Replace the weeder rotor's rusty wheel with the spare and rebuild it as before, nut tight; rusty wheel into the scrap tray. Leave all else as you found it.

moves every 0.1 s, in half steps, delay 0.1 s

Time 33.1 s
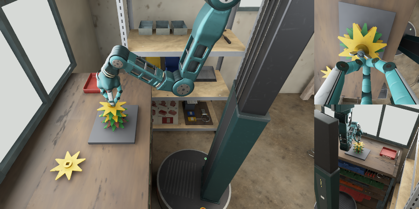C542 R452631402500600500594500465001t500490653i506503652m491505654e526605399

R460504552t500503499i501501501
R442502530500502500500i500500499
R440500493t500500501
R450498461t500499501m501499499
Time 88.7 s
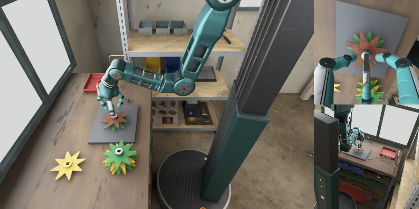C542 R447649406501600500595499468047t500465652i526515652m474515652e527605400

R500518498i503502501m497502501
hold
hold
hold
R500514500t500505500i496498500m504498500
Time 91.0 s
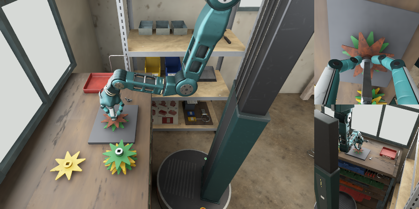C542 R446658405500600500595500468025t500480653i519511652m482510652e529605400

R500460500
R500432500
R500408500
R500400498
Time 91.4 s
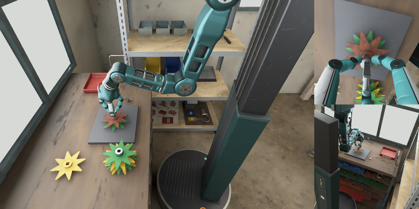C542 R446648405499600500595501468025t500480653i519511652m482510652e528605400

R502406498
R500430500
R500456500i490493495
R500480500t500510496i489492495m510494495
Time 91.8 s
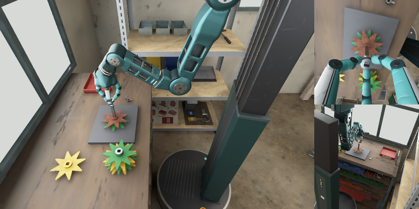C542 R446631405499600500595501468025t500480653i519511652m482510652e523604400

R500494500t500511495i488491494m512493494
Ri488491494
Ri488491494
R498500498t500508497i491493496m508495496
R494500491i491493496
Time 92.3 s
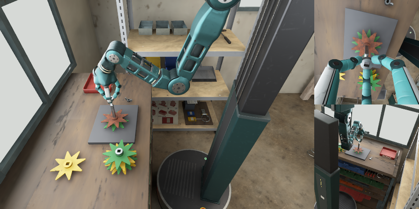C542 R447629405500600500595500468025t500480652i519511652m483510652e521603400

R484498477i491493496
R470498454i491493495m508495496
R455498433i491493495
R446500417i491493495
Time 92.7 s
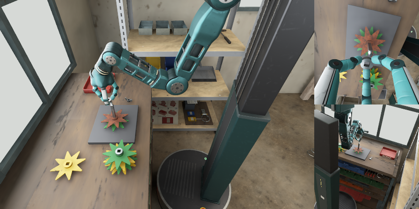C542 R443629400500600500595500468025t500480653i519511652m482510652e518602398

R441498408i491493496
R440498406t500509496i491492495
R438496406500502500500t500510496i489492495m510494495
R440498406t500512495i488491494m511493494
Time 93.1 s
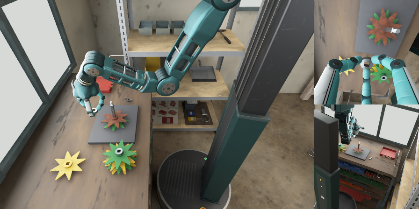C542 R431629382500600500595500468025t500480653i519511652m482510652e507597391

R440498406i487490493m512492494
R440498406i487490493
R440496406i487490493m512493494
R442498413i487490493
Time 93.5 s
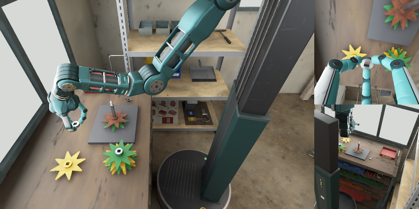C542 R418628363501600501594500467025t500480652i519511652m483510652e494586380

R451498424500502502500i488490493
R465498445i488490493
R477498468i488490493
R490500486i488490493
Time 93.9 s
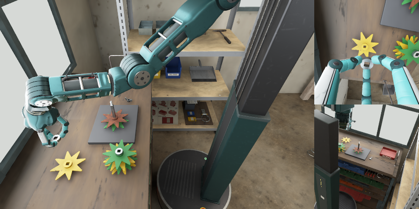C542 R408628347500600501594500466025t500480652i518511652m483510652e484571369

Rt500509497i492492496m507495497
Ri492492496m507495497
R500500500i492492496
R500500500i492492495m508495496
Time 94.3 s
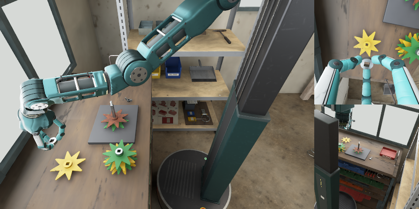C542 R406628345500600501594500466025t500480653i519511652m482510652e482569368

R500500500i492492495m508495496
R500506500i492492495e500508502
R500520500t500509496i492492496e500522502
R500534502i492492496e500536502
R500546502i492492496m507495496e500544502
